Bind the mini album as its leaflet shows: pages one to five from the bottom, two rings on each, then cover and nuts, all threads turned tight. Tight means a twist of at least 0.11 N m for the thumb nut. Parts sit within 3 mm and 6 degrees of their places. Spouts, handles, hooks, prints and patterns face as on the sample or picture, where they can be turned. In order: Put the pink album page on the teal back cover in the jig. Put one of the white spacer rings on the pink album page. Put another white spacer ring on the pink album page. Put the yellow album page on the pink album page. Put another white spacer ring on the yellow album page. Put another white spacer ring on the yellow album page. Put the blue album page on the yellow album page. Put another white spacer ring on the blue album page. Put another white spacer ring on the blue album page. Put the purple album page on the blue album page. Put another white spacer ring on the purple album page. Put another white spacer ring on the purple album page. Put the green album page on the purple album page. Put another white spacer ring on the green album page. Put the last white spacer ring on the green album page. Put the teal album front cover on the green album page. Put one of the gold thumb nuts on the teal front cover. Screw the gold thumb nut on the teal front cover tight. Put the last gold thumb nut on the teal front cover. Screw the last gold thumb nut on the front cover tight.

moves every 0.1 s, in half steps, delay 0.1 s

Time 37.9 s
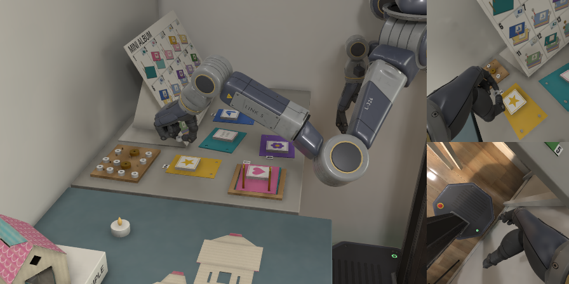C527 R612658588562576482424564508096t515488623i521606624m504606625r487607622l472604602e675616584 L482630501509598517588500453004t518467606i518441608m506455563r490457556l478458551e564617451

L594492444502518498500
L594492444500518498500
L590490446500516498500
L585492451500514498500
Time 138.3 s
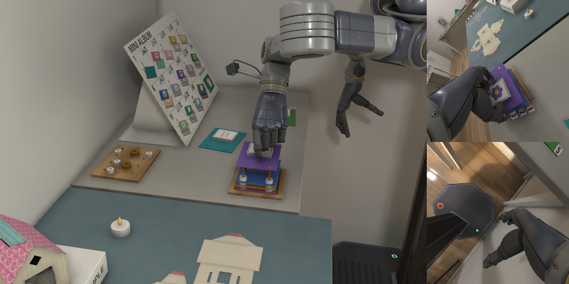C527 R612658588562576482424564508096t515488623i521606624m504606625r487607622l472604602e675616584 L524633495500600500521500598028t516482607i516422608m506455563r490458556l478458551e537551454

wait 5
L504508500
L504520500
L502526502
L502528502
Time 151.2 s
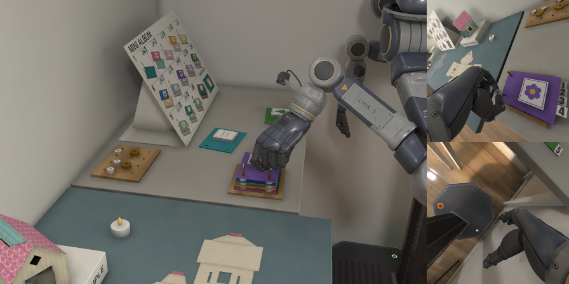C527 R612658588562576482424564509096t515488623i521606624m504606625r487607622l472604602e675616584 L528634477498600504584500554003t518467606i519441608m506455563r490458556l478458551e602617440

L502500500
hold
L502504502e503496496
L500512502e509490491
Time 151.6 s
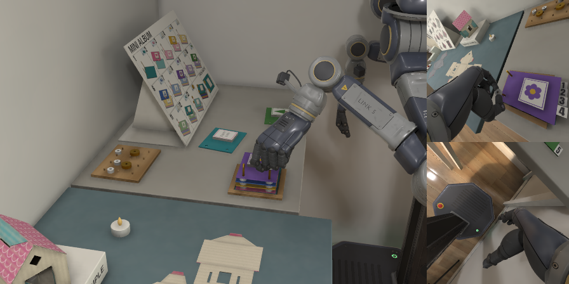C527 R612658588562576482424564509096t515488623i521606624m504606625r487607622l472604602e675616584 L528634477498600504584500554003t518467606i519441608m506455563r490458556l478458551e602617439

L500520500e512482484
L500526500e511474478
L502524502e507474477
L502516502e502478482
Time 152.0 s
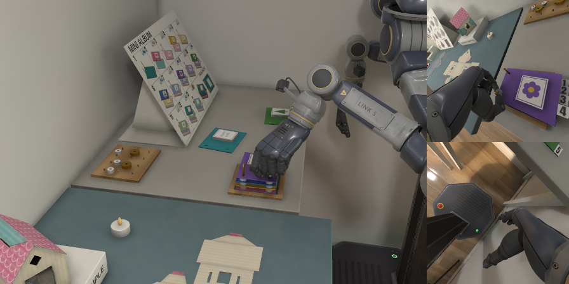C527 R612658588562576482424564509096t515488623i521606624m504606625r487607622l472604602e675616584 L528640477498600504584500554003t518467606i519441608m506455563r490458556l478458551e604612435

L500510502t500498499i500503498e501486488
Lt500501500i500501500
Lt500502500i500499500
Lt500503500i500497500
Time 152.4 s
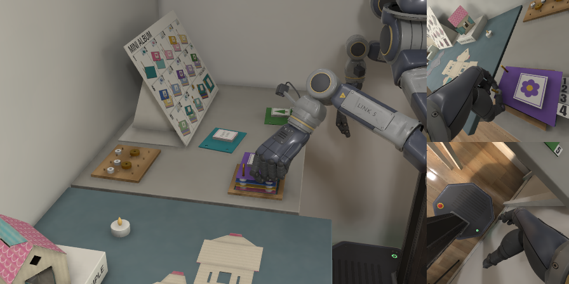C527 R612658588562576482424564509096t515488623i521606624m504606625r487607622l472604602e675616584 L528641477498600504584500554005t518468606i518441608m506455563r490458556l478458551e604610434

Lt500504502i500496500
Lt500503500i500496500
hold
Lt500502499
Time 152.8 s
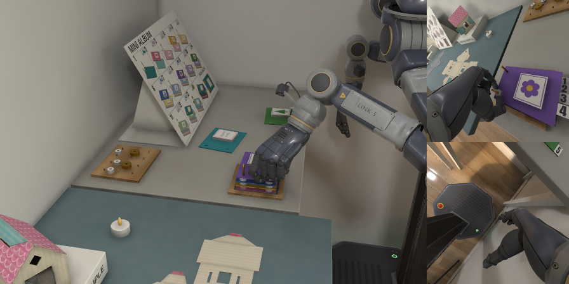C527 R612658588562576482424564509096t515488623i521606624m504606625r487607622l472604602e675616584 L528641477498600504584500554010t518471606i518436607m506455563r490458556l478458551e604610434

Lt500501500
Lt500499500
Lt500499500
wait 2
L502486500502500502500i499500500e495482489
L500470500e487470475
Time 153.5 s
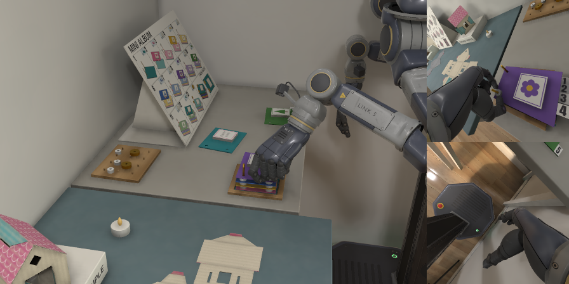C527 R612658588562576482424564508096t515488623i521606624m504606625r487607622l472604602e675616584 L528640477497600505584500555010t518471606i518436607m506455563r490458556l478458551e604609433

L498448500502500504500i500499500m500501504r500500503l500502503e473474481
L489436505504500503500t500501500i500498500m500502507r500501503l500501503e460486489
L458454515504502501500m500501509r500502507l501502506e429494499
L424478524504504501500t499501500r500500504l501501503e406496508
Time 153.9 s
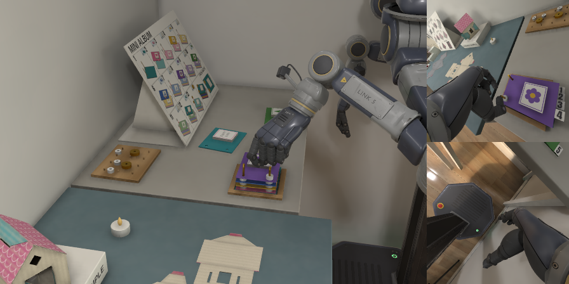C527 R612658588562576482424564509096t515488623i521606624m504606625r487607622l472604602e675616584 L524629478495600508584500554011t518471606i518435607m506457569r490459559l478459554e594605430

L407494530m500499504r500501503e401496512
L403498532502504504500m500500502r500500502l500500502e410494519
L403498532504504503500m500500502e420492522
L405498530504504503500r500500502e426488523
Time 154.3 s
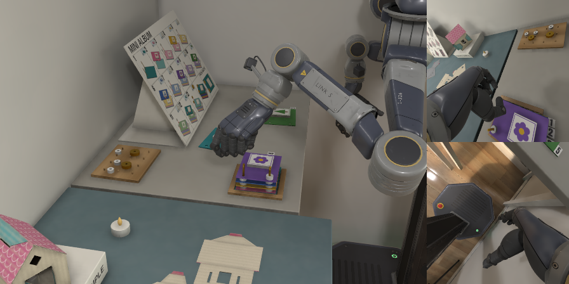C527 R612658588562576482424564509096t515488623i521606624m504606625r487607622l472604602e675616584 L502628485495599511586499552011t517472606i518434607m506457573r490459563l478460557e573603434

L403500530503504506500r500500502l500500502e431486527
L403500530503504506500r500500502e433486530
L403500530504504503500e435484532
L403500530504504503500l501501501e438482536
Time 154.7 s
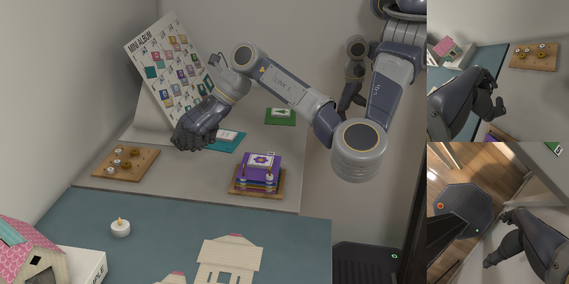C527 R612658588562576482424564509096t515488623i521606624m504606625r487607622l472604602e675616584 L481628492493599514587499549011t517472606i518434607m506457574r490459566l478460559e557600441

L405498528503502506500e440480540
L405498528503502506500e443480543
L405500528504504503500e445480547
L405500528504504503500e448478551
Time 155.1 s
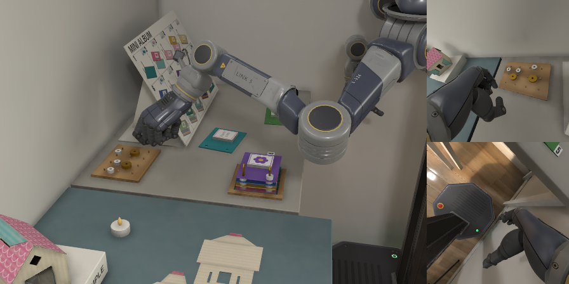C527 R612658588562576482424564509096t515488623i521606624m504606625r487607622l472604602e675616584 L459628499492598517589499546011t517472606i518434607m506457574r490459566l479461560e544595451

L406502526503504506500e450478555
L414510525503504506500e456480554
L437524516
L461534509
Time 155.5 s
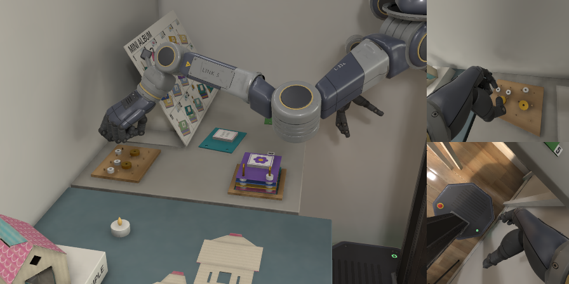C527 R612658588562576482424564508096t515488623i521606624m504606625r487607622l472604602e675616584 L441631505491598520590499544011t517472606i518434607m506457574r490459566l479461560e535591462

L480544502500500502500
L492546499
L498540498
L502530500
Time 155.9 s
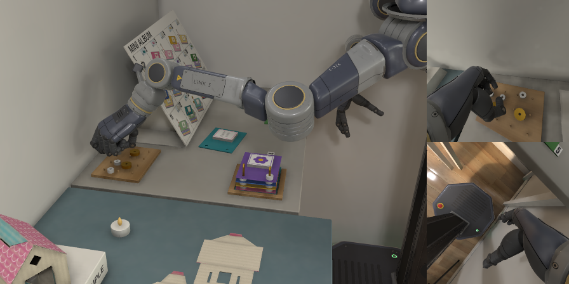C527 R612658588562576482424564509096t515488623i521606624m504606625r487607622l472604602e675616584 L438640505491597521590499544011t517472606i518434607m506457574r490459566l479461560e535594466

L502516500
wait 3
L502498500
hold
hold
L504498500
hold
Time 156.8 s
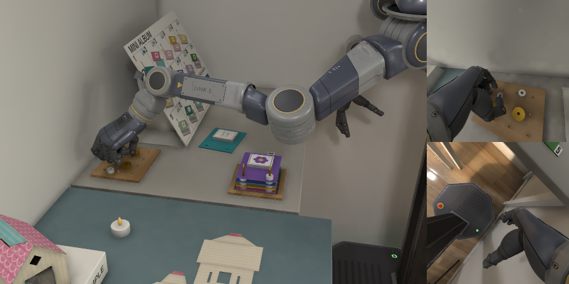C527 R612658588562576482424564508096t515488623i521606624m504606625r487607622l472604602e675616584 L437643505490597520590500544011t517472606i518434607m506457574r490459566l479461560e535596466

L502498500
hold
hold
L502504502
L502512502
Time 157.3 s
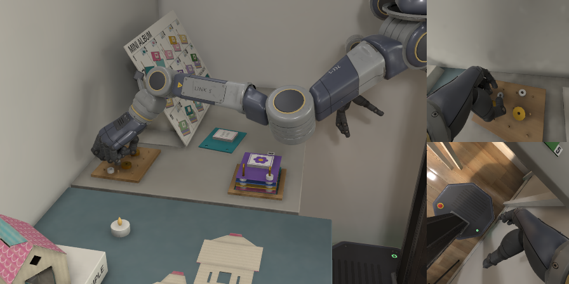C527 R612658588562576482424564508096t515488623i521606624m504606625r487607622l472604602e675616584 L438643505490597520590500544011t517472606i518434607m506457574r490459566l479461560e535596466

L502516502
L500514500
L502514500
L502512500
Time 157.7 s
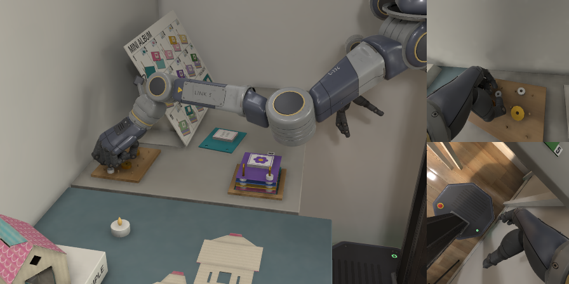C527 R612658588562576482424564508096t515488623i521606624m504606625r487607622l472604602e675616584 L438647505490597520590500544011t517472606i518434607m506457574r490459566l479461560e536597467

hold
hold
Lt500496500i500504500
hold
Lt500496500i500505500
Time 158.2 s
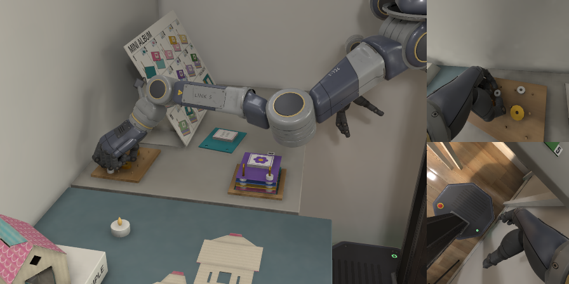C527 R612658588562576482424564508096t515488623i521606624m504606625r487607622l472604602e675616584 L438648505490597520590500544008t517470606i518437608m506457574r490459566l479461560e536598467

Lt500497500i500505500
hold
Li500503500
Lt500501499i500501499l500500499
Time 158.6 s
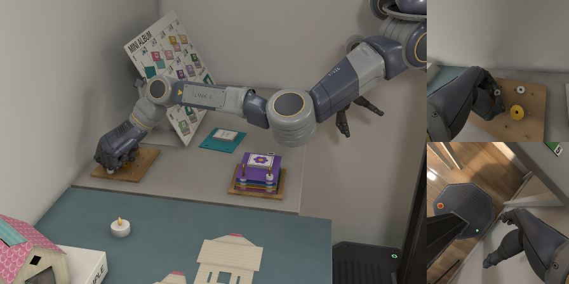C527 R612658588562576482424564508096t515488623i521606624m504606625r487607622l472604602e675616584 L437648505490597520590500544004t517468606i518440608m506457574r490459566l479461560e536598467

Lt501499498i501503498m500500498r500500498l500499498
Lt501496498i501505497m500500497r500500497l501500497
Lm500500497l501500497
Lt501495499i501506498m500500497r500500497l501500497
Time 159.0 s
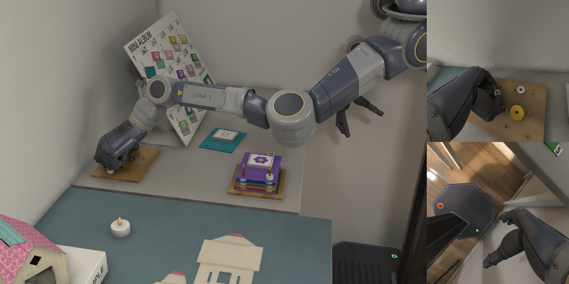C527 R612658588562576482424564508096t515488623i521606624m504606625r487607622l472604602e675616584 L437648505490597520590500544003t518467605i518441607m506457572r490459563l479461557e536598467

Lt500497499i501504499m500500497r500500497
L502498502t499499499i500503499m500500497l500500498
Lt499499499m500500497r500499497l500499498
hold
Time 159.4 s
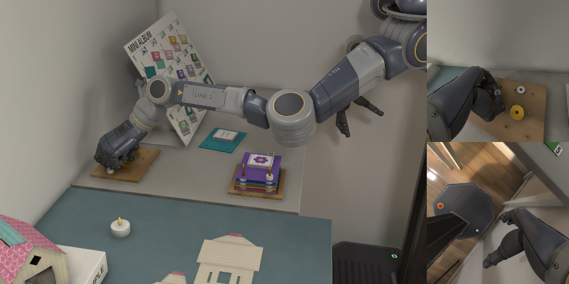C527 R612658588562576482424564508096t515488623i521606624m504606625r487607622l472604602e675616584 L438648505490597520590500544003t518467606i518441608m506457568r490459560l479460554e536598467

Lm500499498l500499499
hold
L502492500
L502478500e497488494
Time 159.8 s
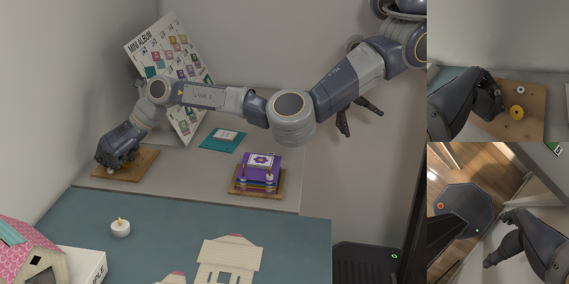C527 R612658588562576482424564508096t515488623i521606624m504606625r487607622l472604602e675616584 L438647505490597520590500544004t518467606i518441608m506456566r490459559l479460553e536598467

L506456499500502500500e500480484
L516436496500506500500e501478476
L535434490500514500500e517488458
L560452480500526500500e538504437
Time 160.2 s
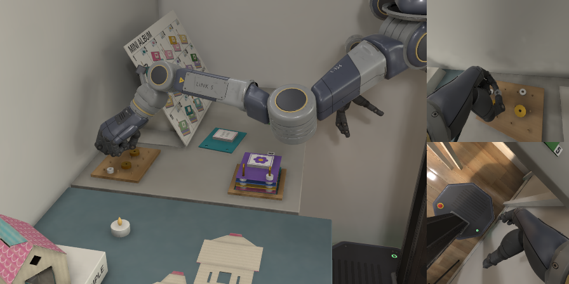C527 R612658588562576482424564508096t515488623i521606624m504606625r487607622l472604602e675615584 L441636504491597521592500539004t518467606i518441608m506456566r490459559l479460553e537594461

L577472474500534500500i501504498e556516429
L583486472500536500500t500498499e564522432
L585492473500538500500t500497499i501505498m500500499r499499499l500499499e567522439
L586492475500538498500i501506497m500500498r499499498l500499498e568520447
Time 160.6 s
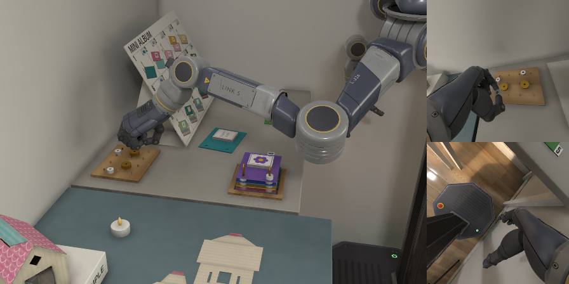C527 R612658588563576482424564508096t515488623i521606624m504606625r487607622l472604602e675616584 L459631498496597522599501514004t518467606i518441608m506456566r490459559l479459553e550598446

L586492475500538498500t500496498m500499497e569516453
L586492475502538498500r500499498e571514457
L587492473502538500500e570514463
L587494473500538500500e569512469
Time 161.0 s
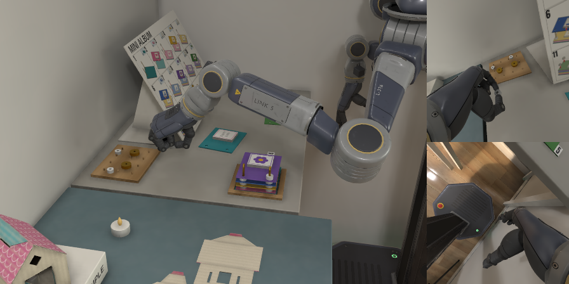C527 R612658588562576482424564508096t515488623i521606624m504606625r487607622l472604602e675616584 L477630492503597522599501486004t518467606i518441608m506455563r490457556l478458551e566602436

L586494475500540498500e566510476
L586492475500540498500e564508480
L586492475500538498500e563508484
L586492475502538498500e561506486
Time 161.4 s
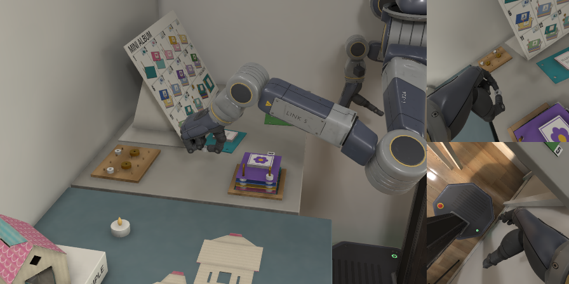C527 R612658588562576482424564509096t515488623i521606624m504606625r487607622l472604602e674616584 L496628486509598520591500458004t518467606i518441608m506455563r490457556l478458551e581604432

L582492476502536500500e555504491
L574494477500532500500
L554502483500526498500
L531514492500516498500
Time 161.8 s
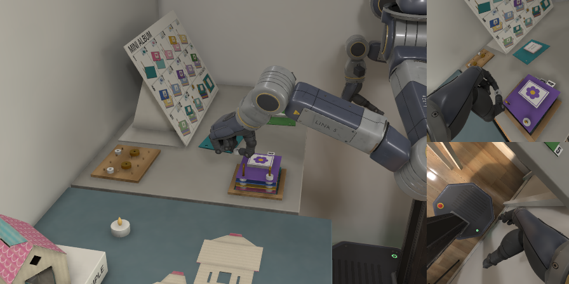C527 R612658588562576482424564509096t515488623i521606624m504606625r487607622l472604602e675616584 L512627481513598518578500438004t518467606i518441608m506455563r490457556l478458551e592605431

L514516498l500500499
Lt500499499i501504498
Li501503498m500501502r500500501l500500501
Lr500501502l501501502
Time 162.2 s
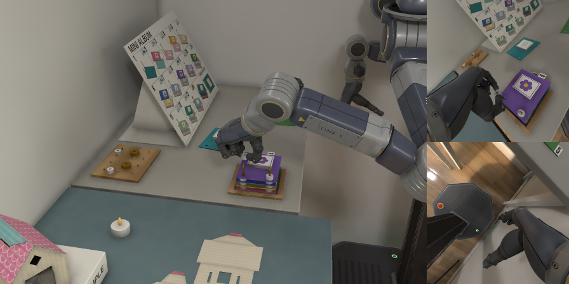C527 R612658588562576482424564509096t515488623i521606624m504606625r487607622l472604602e675616584 L513630481514597517577500436004t518467606i519441608m506455563r490457556l478458551e593606431

Lm500501503
L500504500r500501502l501501502
L500512500
L500516502
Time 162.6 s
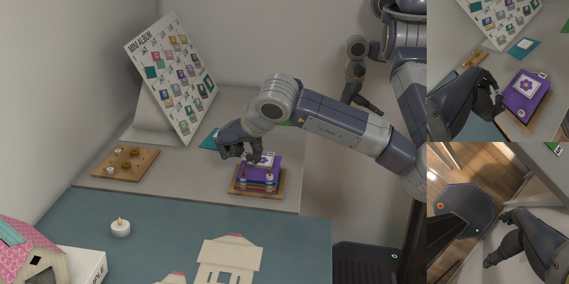C527 R612658588562576482424564509096t515488623i521606624m504606625r487607622l472604602e675616584 L513631481515597517577500436003t518467606i519441608m506456566r490458559l479460553e593607432

L500512502
L500510500
L502508500
L502506502
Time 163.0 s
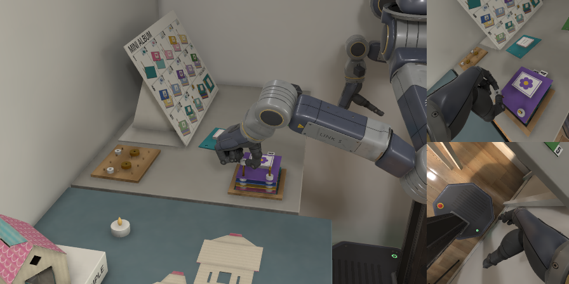C527 R612658588562576482424564509096t515488623i521606624m504606625r487607622l472604602e675616584 L513634481515597517577500436003t518467606i519441608m506456566r490458559l479460554e594608432

hold
hold
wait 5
L500508502
L500518502
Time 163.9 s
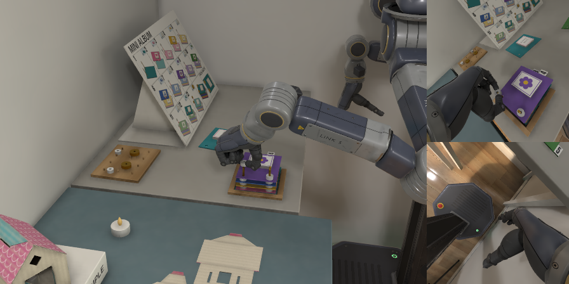C527 R612658588562576482424564509096t515488623i521606624m504606625r487607622l472604602e675616584 L513634481514597517577500436003t518467606i519441608m506456566r490458559l479460554e594609433

L502524502
L502524502e509506505
L500520502
L502512502t499500500i500503499
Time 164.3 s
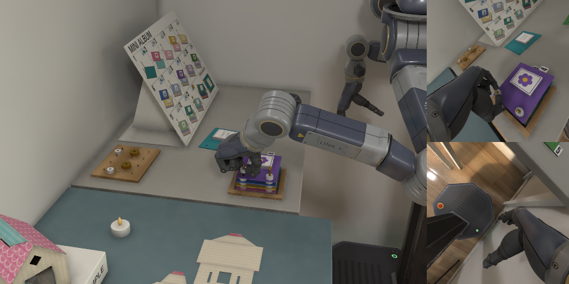C527 R612658588562576482424564509096t515488623i521606624m504606625r487607622l472604602e675616584 L513640481515597517577500436003t518467606i519441608m506456566r490458559l479460554e595611434

L502506502t499500500i500501500
Lt500501500i500499500
Lt500502500i500498500
Lt501504500i500496500
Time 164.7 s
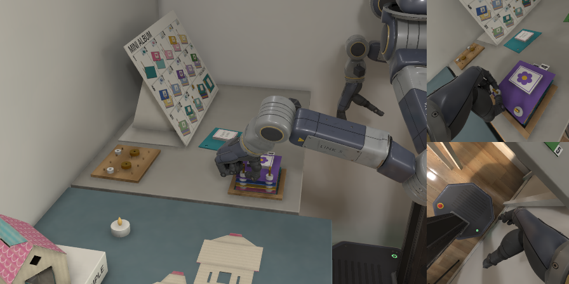C527 R612658588562576482424564509096t515488623i521606624m504606625r487607622l472604602e675616584 L513641481514597517577500436005t517468606i519440608m506456566r490458559l479460554e596611435

hold
Lt500503500i500497500
Lt500501500
hold
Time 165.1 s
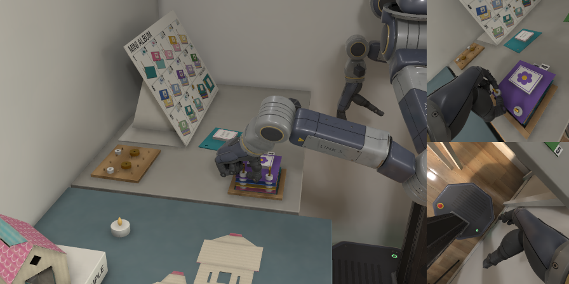C527 R612658588562576482424564509096t515488623i521606624m504606625r487607622l472604602e675616584 L513641481515597517577500436011t518471606i519436608m506456566r490458559l479460554e596611434

Lt500499500
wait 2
L502484502498500502500
L502468502496500502500
L503446506496502502500m500500503r500500502l500500502
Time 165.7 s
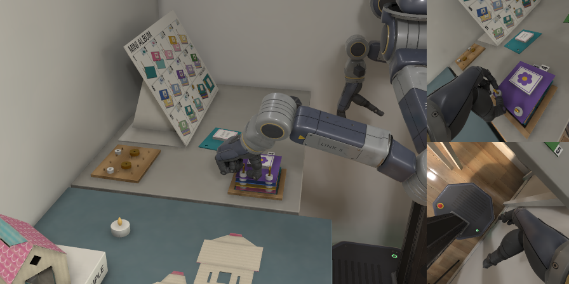C527 R612658588562576482424564509096t515488623i521606624m504606625r487607622l472604602e675616584 L513638481513598516577500436010t518471606i519436608m506456566r490458559l479460554e595610434

L506434517497504504500t499504500i499496500m500501505r500501505
L516452550495514505500t499512501i498487500m500500506e476478487
L528480581495524505500t497514506i497483506m500500505r500501504l500500502e469488496
L532496599497528504500t497512506e464500504
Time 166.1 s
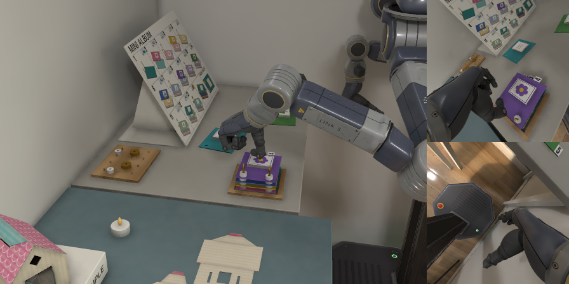C527 R612658588562576483424564509096t515488623i521606624m504606625r487607622l472604602e675616584 L516628491512599511570500428025t517480608i517425609m506456572r490460564l478460556e590606431

L535502602497528504500t498508504r500500502l500500502e457504509
L535504602497528504500m500500501l500500502e449504514
L535506602499528504500t499502501e442504519
L535506602499530504500t501501501e434502522
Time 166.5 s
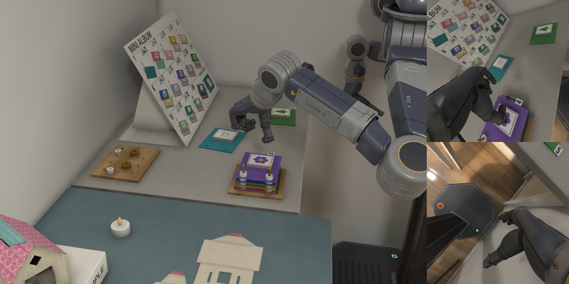C527 R612658588562576483424564509096t515488623i521606624m504606625r487607622l472604602e675616584 L524629513510599506553500415036t514488612i515418614m506456574r490460566l478460558e579606434

L535504602499530504500t501500500l501501501
L535504600499528506500t501500500
L535506600499528506500
L535504600499528506500e418494555
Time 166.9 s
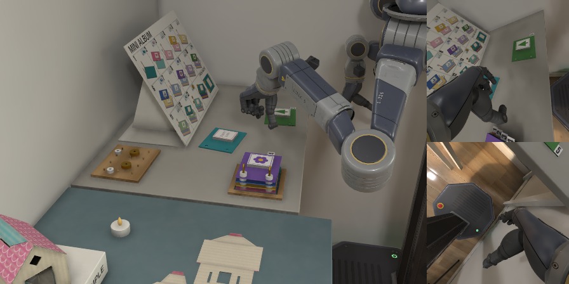C527 R612658588562576483424564509096t515488623i521606624m504606625r487607622l472604602e675616584 L531630535508600502532500405036t515488612i515418614m506456574r490460566l479461559e562607442

L535504602499528506500e417490563
L535504600499528506500e424492572
L535504600501530506500e431494581
L537504600501530506500e436492589
